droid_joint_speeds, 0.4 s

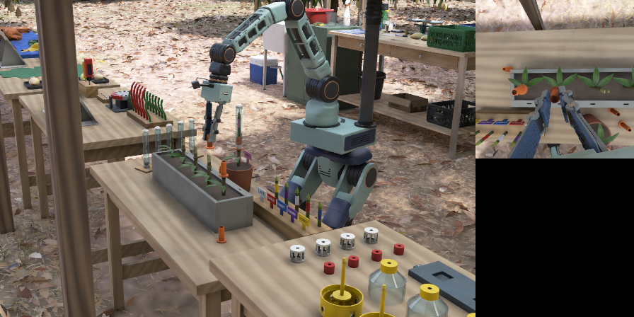R joints 12 25 12 93 -6 50 2, 593 -25 984, 21 0 -98, -1 -100 0, 18. Torso joints 304. Camera 1863 1502 1550, -64 -70 -31, -74 67 1

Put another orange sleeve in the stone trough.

[0.04, 0.02, -0.01, 0.09, 0.01, -0.11, -0.04, 0.89, 0.000]
